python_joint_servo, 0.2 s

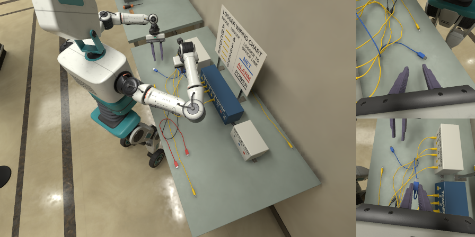R joints 114 86 -96 128 -76 80 -5, 384 -290 180, 26 29 -92, 74 -67 0, 16. L joints 91 11 -103 59 -53 84 -100, 474 5 59, -39 -29 -87, -61 79 0, 45. Torso joints 357. Base. Camera -229 -737 973, 35 32 -88, 57 -82 -7
right.servo_j([1.993, 1.498, -1.679, 2.226, -1.322, 1.400, -0.087])
right.gripper.move(0.016)
left.servo_j([1.596, 0.199, -1.795, 1.032, -0.926, 1.469, -1.743])
left.gripper.move(0.045)
torso.move(0.357)
base.move(0.000, 0.000, 0.000)

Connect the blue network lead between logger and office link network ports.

right.servo_j([1.993, 1.498, -1.679, 2.227, -1.324, 1.400, -0.086])
right.gripper.move(0.000)
left.servo_j([1.643, 0.361, -1.830, 1.330, -0.947, 1.214, -1.351])
left.gripper.move(0.047)
